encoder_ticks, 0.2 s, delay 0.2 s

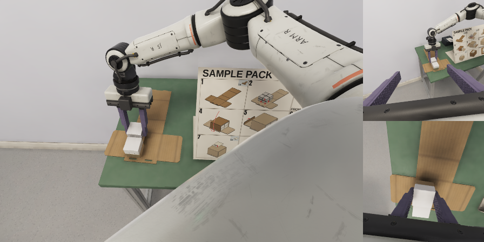R joints 91 24 -114 73 -69 69 85, 505 -122 48, -15 14 -98, -67 -74 0, 50. L joints 4 63 44 133 -65 84 -5, 352 244 390, 49 -70 -52, -79 -61 7, 128. Torso joints 388. Base. Head -36 52. Camera 131 -44 550, 50 -36 -79, -59 -81 0
3087,2318,751,2880,1265,2829,3014,50,2088,2769,2544,3567,1314,3009,1989,128,388,0,0,2048,1638,2640

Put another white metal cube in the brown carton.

3073,2314,747,2875,1258,2815,3014,43,2088,2769,2545,3567,1314,3010,1989,128,388,0,0,2048,1638,2639
